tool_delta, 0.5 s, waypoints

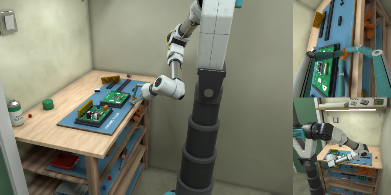R -54 542 1166, -50 53 69, 31 85 -43, 12, tips 0 -2 197, 16 7 199, -17 7 198. Base. Camera 567, 1 42 91, 100 -3 0

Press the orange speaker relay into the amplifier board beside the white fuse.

R500481488500500500488t500509497i479492492m521492493 B500500500
